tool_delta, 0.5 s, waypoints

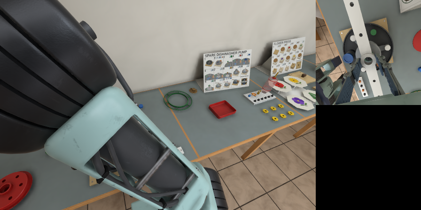R -242 524 347, 0 100 0, -34 0 94, 45. Base. Camera 727, 0 71 70, 100 0 0

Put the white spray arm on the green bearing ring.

R497498511498500500490 B500500500
